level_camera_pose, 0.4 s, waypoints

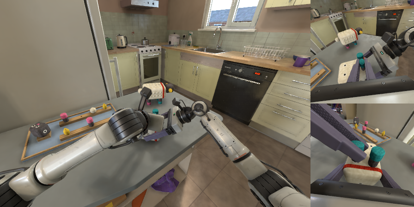R -27 425 431, -81 57 13, 16 0 99, 102. L -3 328 412, 24 55 80, 96 1 -29, 18. Base. Camera 453, 0 54 84, 100 0 0
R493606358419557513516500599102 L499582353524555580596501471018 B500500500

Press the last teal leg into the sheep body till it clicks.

R493607358419557513516500599093 L499587353524555580596501471000
